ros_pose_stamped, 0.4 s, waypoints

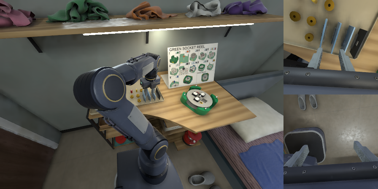R 328 -348 842, 0 0 -100, 0 -100 0, 110. L 122 493 861, 1 0 -100, 98 20 1, 40. Base. Head 78 47. Camera -14 78 1309, 14 67 -73, 98 -20 0
right_pose: {position: {x: 0.3278, y: -0.3484, z: 0.8419}, orientation: {x: -1.000, y: 0.000, z: 0.001, w: 0.001}}
right_gripper: {position: 0.1100}
left_pose: {position: {x: 0.1218, y: 0.4927, z: 0.8607}, orientation: {x: 0.631, y: 0.776, z: 0.005, w: 0.002}}
left_gripper: {position: 0.0398}
base: {forward: 0.0000, left: 0.0000, turn_left: 0.000}
head: {pan: 1.370, tilt: 0.821}

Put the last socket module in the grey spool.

left_pose: {position: {x: -0.0332, y: 0.4940, z: 0.8484}, orientation: {x: 0.680, y: 0.733, z: 0.000, w: 0.000}}
base: {forward: 0.0001, left: 0.0000, turn_left: 0.000}
head: {pan: 1.369, tilt: 0.821}
